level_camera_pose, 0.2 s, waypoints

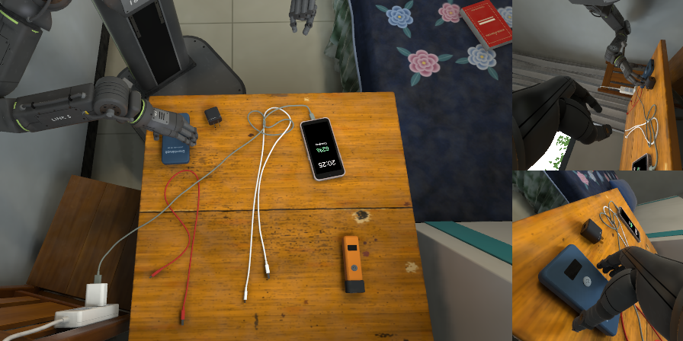R -206 877 404, 1 99 -14, 100 0 7, 81, tips 13 -8 104, 18 85 105, 3 86 106, -11 87 102, -24 85 87. L 105 758 634, -14 56 -82, 77 58 26, 12, tips 13 -22 104, 13 -57 105, 5 -36 62, -8 -34 55, -18 -33 50. Base. Camera 1551, 0 94 34, 100 0 0
R449719351501599486600500507081t500500500i500500500m500500500r500500500l500500500 L526690409486556418577558526012t500500500i500500500m500500500r500500500l500500500 B500500500

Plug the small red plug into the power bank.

R451710351506599488600495508081t500499501i500502500m500501500 Lm500499499r499500499
